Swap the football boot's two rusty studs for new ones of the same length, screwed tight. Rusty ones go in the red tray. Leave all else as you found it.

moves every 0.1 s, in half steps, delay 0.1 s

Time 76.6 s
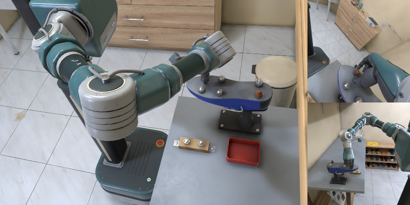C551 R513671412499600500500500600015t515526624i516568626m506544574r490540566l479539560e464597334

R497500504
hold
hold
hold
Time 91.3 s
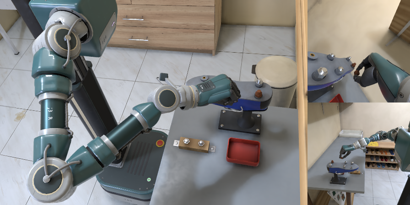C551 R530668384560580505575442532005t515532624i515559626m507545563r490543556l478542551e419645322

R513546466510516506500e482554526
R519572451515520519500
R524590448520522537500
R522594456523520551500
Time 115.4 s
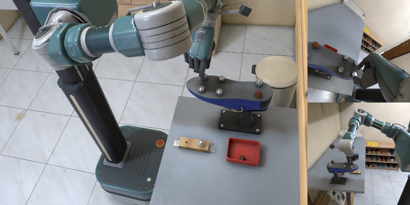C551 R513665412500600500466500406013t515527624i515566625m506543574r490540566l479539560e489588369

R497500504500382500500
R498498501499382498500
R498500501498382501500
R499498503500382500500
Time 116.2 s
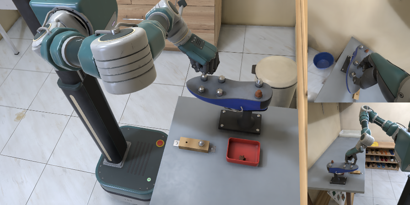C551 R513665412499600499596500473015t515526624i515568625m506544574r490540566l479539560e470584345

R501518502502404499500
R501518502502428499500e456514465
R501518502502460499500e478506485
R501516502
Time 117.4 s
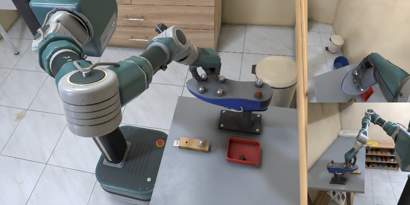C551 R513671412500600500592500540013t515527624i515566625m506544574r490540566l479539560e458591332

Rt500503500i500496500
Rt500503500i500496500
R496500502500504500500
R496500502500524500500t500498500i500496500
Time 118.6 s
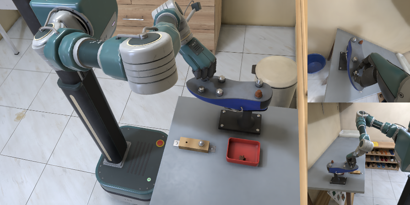C551 R512671412501600500566500425005t515532624i516560625m507544570r491540562l479540555e482593353

R497498504500616500500e532472576
R497498504500618500500m500500497r499500497l500500498
R498500501500618500500
R498500501500616500500m500500497r499501498l500501498
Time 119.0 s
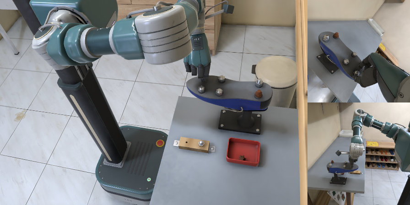C551 R512671412501600500492500400005t515532624i516560625m507544567r490540559l479540553e489589367

R499500503500614500500e507522501
R499500503500616500500t502513496m500500497
R498500501502616499500m500501498r500501499l500501499
R498500501502616499500
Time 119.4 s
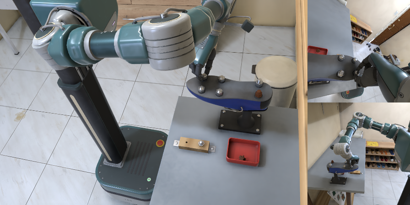C551 R512671413500600499423500437005t515532624i516560625m507544564r490541557l479541552e491594368

R498500501502616499500
R499500503502616499500t503513496r500502499
R498500501502616499500
R498500501502616499500
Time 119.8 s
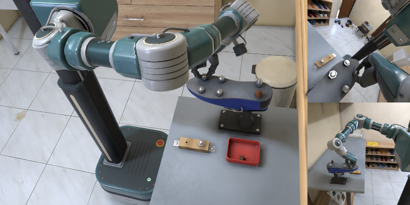C551 R512671413500600499401500511006t515532624i516560625m507545563r490542556l478541551e487598359

R498500501502616499500
R498500501501616497500
R498500501499616498500
R498500501499616498500
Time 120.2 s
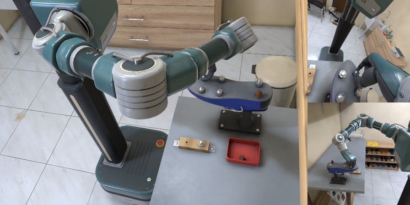C551 R513671413500600499439500579005t515532624i516560625m507545563r490543556l478541551e477599345

R498500501501612497500e429464452
R498498501503594496500
R498498501503570496500
R496500502501540497500
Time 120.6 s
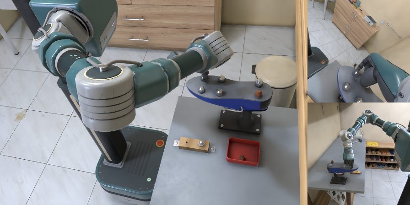C551 R513671413499600500505500600005t515532624i516560625m507545563r490543556l478541551e463592335

hold
hold
hold
Rt502506498i501494498
Rt500499500i500499500
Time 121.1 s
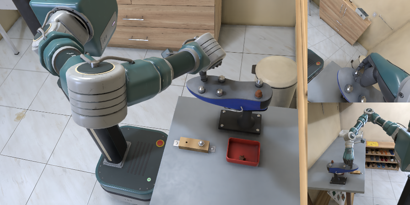C551 R513671413500600500516500599005t515532624i516560625m507545563r490543556l478541551e460589335

Ri500501500
R498500501500494500500t500498500i500501500
R498500501500474500500t500498500i500502500
R499500503500450500500t501497500i500502500
R499502503498420501500t500498500i500503499
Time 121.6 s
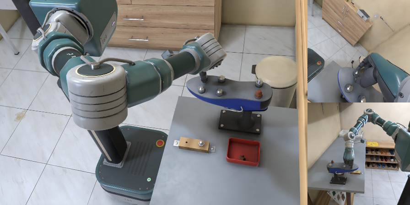C551 R512671412500600500510500600009t514530624i515563626m507545563r490543556l478541551e461590334

R500500504498398501500i500502500
R500500504498384501500t500499500i500503500m500500502r500499502l500499501
R498500505500382500500m500499504r500498502l500499502
R497500504500380500500t500498501m500499507r500498506l501498505e569508574
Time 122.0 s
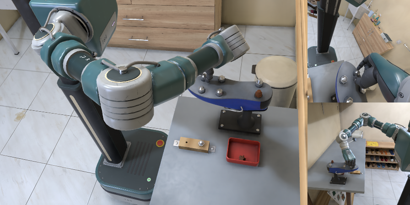C551 R513671412500600500448500585012t515528624i515566625m507545563r490543556l478541551e472598341

R496498502498380501500m500499507
R496498502497380499500m499500506
R497500504497382499500m499499503r500500502l500500502
R498500501497382499500m500500502r500500502l500500502
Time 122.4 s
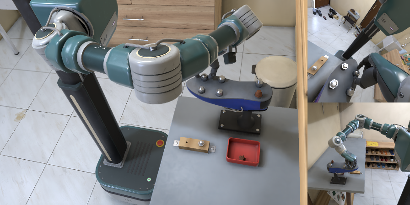C551 R512671413500600501402500520014t514526625i515568625m507544571r490541562l479539556e485600355

R498498501496380500500m500500502r500500502e527466567
R498498501496380500500r500500502l500500502e518452563
R499498503497380499500r500500502
R498500501498382501500r500500502l500500502
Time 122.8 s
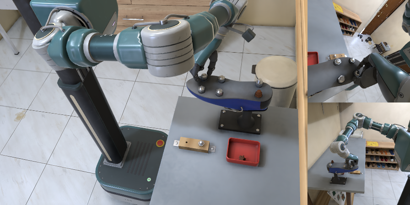C551 R512671413500600500418500442014t514526625i516568625m506543574r490541564l478539558e491594367

R500500500498382501500
R500500500499382498500e488472495
R498498501499382498500
R498498501499382498500
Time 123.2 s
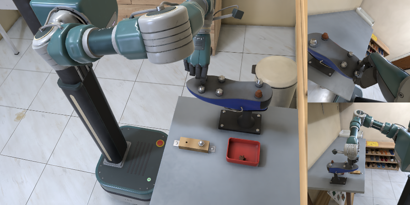C551 R512672412500600500487500401014t514526625i516568625m506543574r490541566l478539560e490590369

R499498503498382501500
R499500503498382501500
R499500503500382500500
R499500503500382500500
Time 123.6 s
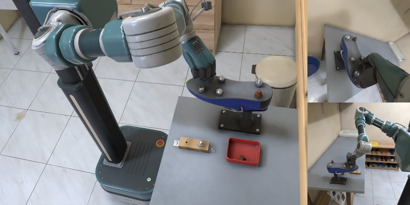C551 R512671412500600500563500423014t514526625i516568625m506543574r490541566l478539560e483585360

R499498503500382500500
R499498503500382500500
R499500503500386500500
R501500502502404499500e426518435
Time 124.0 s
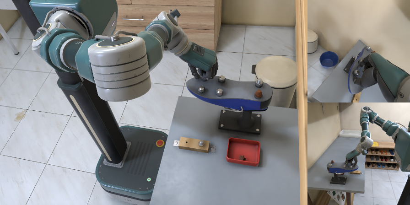C551 R512671412499600499600501493014t514526625i516568625m506543574r490541566l478539560e468585342

R501498502502428499500e448526453
R501498502502460499500
hold
hold
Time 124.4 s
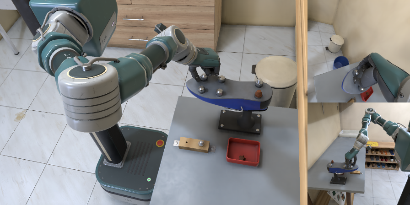C551 R512671412501600499590500544014t514526625i516568625m506543574r490541566l478539560e458589333

hold
R499500503
R499500503501496502500t501506500i500495500
R500500504500490500500
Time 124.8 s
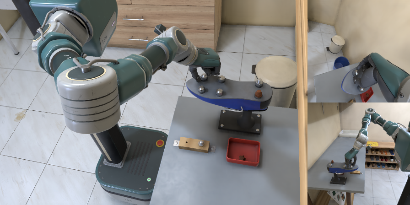C551 R512671412501600500589500545014t514526625i516568625m506543574r490541566l478539560e457589333

R502500504500488500500t501506500i500495500
Rt500505500i500495500
Rt500500499i500495500
R499498503500502500500i500495500
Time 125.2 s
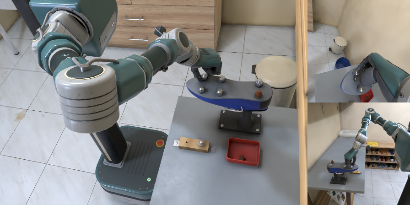C551 R513671412500600500586500550007t515531625i516562626m506543574r490541566l478539560e457588333

R499500503500514500500t500506499i501496499
R496500502500536500500t500512497i501492497m500500498r500500498l501500498
R496500502500564500500t501518495i502488495m500500497r500500497
R498500501500592500500t502517495i502486495l501500497
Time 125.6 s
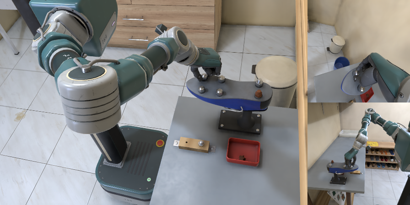C551 R513671412500600500591500541005t515531625i516560626m506544574r490541566l478539560e458589333

R499500503499610498500m500500497r500500497l501500497e583502562
R499498503499618498500m500500497r500500497
R499498503499620498500m500500497l501500498e590496595
R499500503500620500500m500500497r500500497l500500498
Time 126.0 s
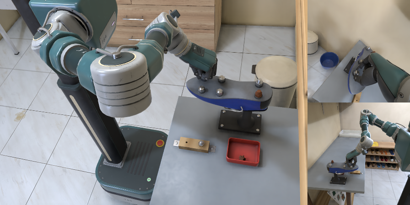C551 R512671412500600500596500473004t514533624i516560625m506544570r490540562l479539556e473591343

R499498503498620501500e566504589
R499498503498620501500t504516495m500500497r500501497l500500498e553500581
R499498503498622501500
R499498503500622500500m500500497r500501498l500501498
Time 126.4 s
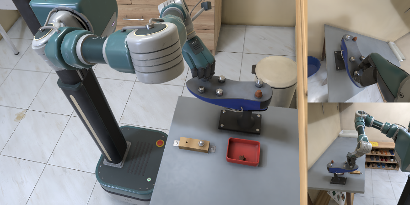C551 R512671412501600500546500411004t514532624i516560625m506544567r490540559l479539554e486592361

R499500503500622500500
R499500503500622500500
R499498503501622502500t505516495m500501498r499501499l500501499
R499498503503622501500
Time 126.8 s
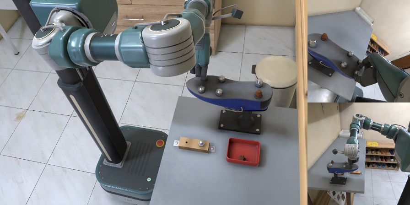C551 R512671413501600499465499406004t514533624i516560626m506544564r491541557l479540552e492598367

R499500503502622499500e493520474
R501500502502622499500
R500498500502622499500
R500498500502622499500
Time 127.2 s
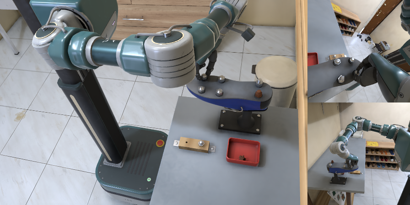C551 R512671413500600499408500462005t515533624i516560626m507545563r490542556l478541551e491602363

R500498500502622499500e457504432
R500500500504622498500
R500498500503622496500
R500498500504622498500
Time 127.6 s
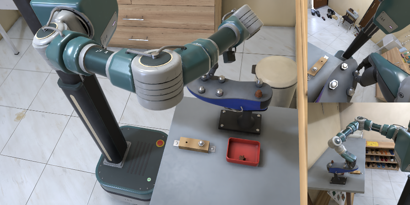C551 R513672413500600499409501542005t515533624i516560626m507545563r490542556l478541551e483603350

R501498502502624499500e422482426
R501500502502624499500
R499498503501612497500
R498498501503590496500
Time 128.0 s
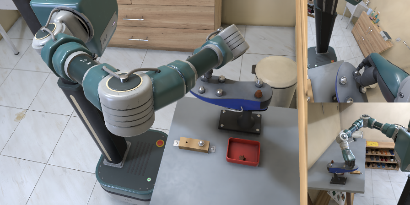C551 R513672413499600498470501595005t515533624i516560626m507545563r490542556l478541551e468600337

R499498503504562498500
hold
R499498503502510499500
R499498503501502497500
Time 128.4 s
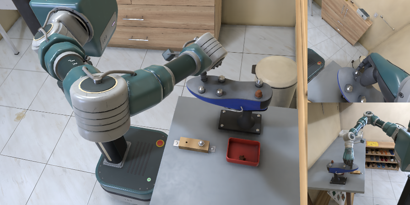C551 R513671413499600500515500599005t515533624i516560626m507545563r490542556l478541551e460595332

hold
hold
Rt504512496i502488496r500501499l500501500
Rt501505499i500496499
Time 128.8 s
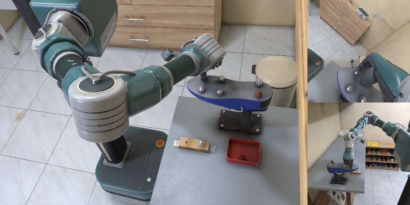C551 R513671413500600500516500599005t515533624i516560626m507545563r490542556l478541551e460595332

R497500504500498500500t500499500i500501500r500499500l500499500
R497500504500494500500r500499500l500499500
R499500503500476500500t500498500i500502500
R499500503497452499500i500502500
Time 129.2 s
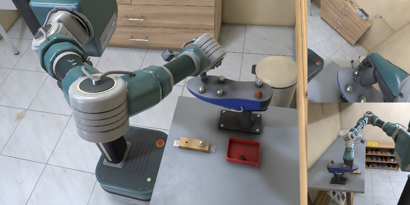C551 R513671413500600500514500599008t515531625i515562626m507545563r490542556l478541551e460595332

R499500503497420499500t500495500i499505500m500500501r500500501l501500501
R499500503498396501500i499505500m500499505r500499502l501500503
R499500503501384502500m500499504r500499506l501499503
R499498503501382502500i500502500m500499507r500499504l501499506e576516568
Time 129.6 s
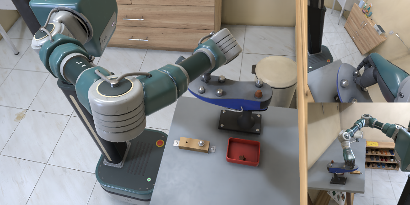C551 R513672413501600499466501594013t515527625i515566626m507545564r490541557l478541552e468601337

R497498504498380501500r500500503
R497498504498380501500m500500504r500500502l500499504
R496500502498380501500m500501503r500500502l500500502
R498500501497382499500m500500502r500500502
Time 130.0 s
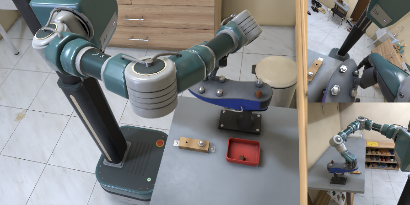C551 R513671413500600501408500540015t515525625i515568626m507543570r490540562l479539558e483604350

R498500501497382499500m500500502r500500502e535468570
R498500501497380499500m500500502r500500502l501500501e527436576
R498498501497380499500r500500502e516434564
R498498501497380499500
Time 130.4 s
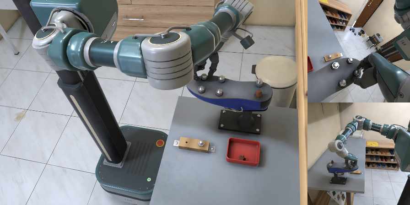C551 R512672413500600501408501460015t515525625i515568626m507544573r490540564l479539559e490598364

R498498501497382499500r500500501
R500498500497382499500e495470512
R500498500497382499500
R498500501498382501500
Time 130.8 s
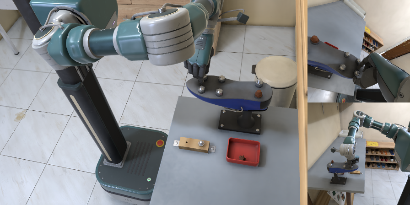C551 R512671412500600500467500406016t515525625i515568626m507544574r490540566l479539560e491591369

R499500503498382501500
R499498503500382500500
R499498503500382500500
R498500501500382500500
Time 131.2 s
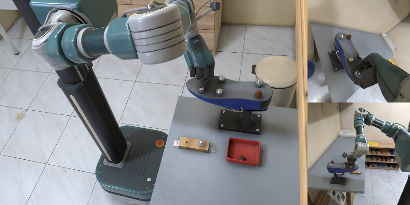C551 R513672412500600500547500411016t515525625i515568626m507544574r490540566l479539560e486586364

R499500503500382500500
R499500503500382500500
R499498503500382500500
R499500503500386500500
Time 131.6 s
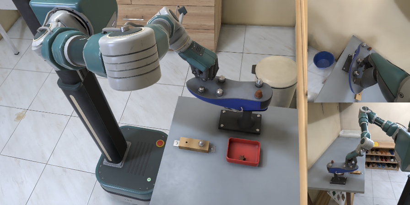C551 R513672412499600499596500473016t515525625i515568626m507544574r490540566l479539560e473585347

R501498502502404499500e426518435
R501498502502428499500e448524453
R501498502502460499500
hold
